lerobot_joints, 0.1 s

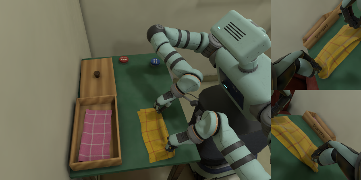R joints 127 43 -82 123 106 -119 154, 510 3 40, 5 -1 -100, 99 -10 5, 0, tips 13 42 103, 18 48 105, 3 44 104. L joints 92 81 -50 139 93 -101 107, 526 179 42, 5 -1 -100, -99 10 -5, 0, tips 10 -38 103, 18 -39 104, 3 -44 104. Torso joints 43. Base. Camera 742 438 723, -16 -64 -75, -97 25 0
{"right_j1.pos": 127.0, "right_j2.pos": 42.6, "right_j3.pos": -81.5, "right_j4.pos": 123.1, "right_j5.pos": 105.7, "right_j6.pos": -119.4, "right_j7.pos": 153.9, "right_grip.pos": 0, "right_thumb_x.pos": 12.6, "right_thumb_y.pos": 42.1, "right_thumb_z.pos": 102.5, "right_index_x.pos": 17.6, "right_index_y.pos": 48.2, "right_index_z.pos": 104.6, "right_middle_x.pos": 3.3, "right_middle_y.pos": 44.5, "right_middle_z.pos": 104.2, "left_j1.pos": 92.1, "left_j2.pos": 81.3, "left_j3.pos": -50.4, "left_j4.pos": 138.8, "left_j5.pos": 93.2, "left_j6.pos": -101.1, "left_j7.pos": 107.0, "left_grip.pos": 0, "left_thumb_x.pos": 10.1, "left_thumb_y.pos": -38.4, "left_thumb_z.pos": 102.9, "left_index_x.pos": 17.8, "left_index_y.pos": -38.7, "left_index_z.pos": 104.4, "left_middle_x.pos": 3.2, "left_middle_y.pos": -43.5, "left_middle_z.pos": 104.2, "t1.pos": 42.8, "forward.pos": 0.0, "left.pos": 0.0, "turn_left.pos": 0.0}

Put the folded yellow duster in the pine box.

{"right_j1.pos": 124.5, "right_j2.pos": 44.3, "right_j3.pos": -80.5, "right_j4.pos": 120.9, "right_j5.pos": 103.6, "right_j6.pos": -118.1, "right_j7.pos": 149.3, "right_grip.pos": 0, "right_thumb_x.pos": 12.6, "right_thumb_y.pos": 32.1, "right_thumb_z.pos": 104.5, "right_index_x.pos": 17.7, "right_index_y.pos": 48.2, "right_index_z.pos": 105.6, "right_middle_x.pos": 3.3, "right_middle_y.pos": 48.5, "right_middle_z.pos": 105.2, "left_j1.pos": 91.9, "left_j2.pos": 78.0, "left_j3.pos": -50.9, "left_j4.pos": 133.8, "left_j5.pos": 92.0, "left_j6.pos": -100.2, "left_j7.pos": 103.0, "left_grip.pos": 0, "left_thumb_x.pos": 13.1, "left_thumb_y.pos": -31.4, "left_thumb_z.pos": 103.9, "left_index_x.pos": 18.8, "left_index_y.pos": -49.7, "left_index_z.pos": 106.4, "left_middle_x.pos": 3.2, "left_middle_y.pos": -48.5, "left_middle_z.pos": 105.2, "t1.pos": 42.7, "forward.pos": 0.1, "left.pos": 0.2, "turn_left.pos": 0.0}
